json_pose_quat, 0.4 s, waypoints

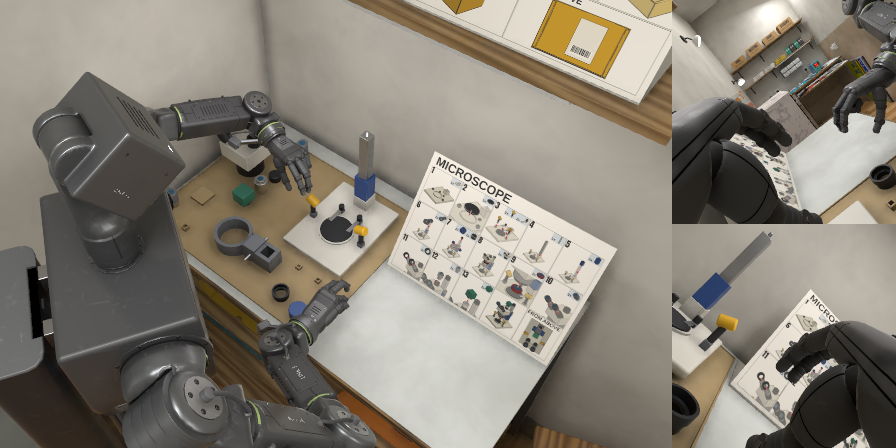R 397 142 88, 58 32 -75, 62 42 66, 55, tips 13 6 104, 20 73 105, 5 73 106, -8 34 55, -18 32 50. L 394 390 192, 11 -55 -83, -33 77 -55, 58, tips 13 -5 105, 20 -75 106, 6 -74 105, -9 -33 55, -18 -33 50. Base. Camera 149 -554 1278, 21 59 -78, 94 -34 0
{"right": {"position": [0.397, 0.142, 0.088], "rotation": [0.191, 0.445, 0.822, 0.300], "gripper": 0.055, "thumb": [0.013, 0.006, 0.104], "index": [0.020, 0.073, 0.105], "middle": [0.005, 0.073, 0.106], "ring": [-0.008, 0.034, 0.055], "little": [-0.018, 0.032, 0.050]}, "left": {"position": [0.394, 0.390, 0.192], "rotation": [0.003, -0.176, 0.940, -0.291], "gripper": 0.058, "thumb": [0.013, -0.005, 0.105], "index": [0.020, -0.075, 0.106], "middle": [0.006, -0.074, 0.105], "ring": [-0.009, -0.033, 0.055], "little": [-0.018, -0.033, 0.050]}, "base": [0.000, 0.000, 0.000]}

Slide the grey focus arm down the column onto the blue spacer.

{"right": {"thumb": [0.013, 0.005, 0.104], "little": [-0.018, 0.033, 0.050]}, "left": {"position": [0.344, 0.354, 0.162], "rotation": [0.083, 0.112, 0.962, -0.234], "thumb": [0.013, -0.004, 0.105], "middle": [0.006, -0.075, 0.105], "ring": [-0.009, -0.034, 0.055]}}
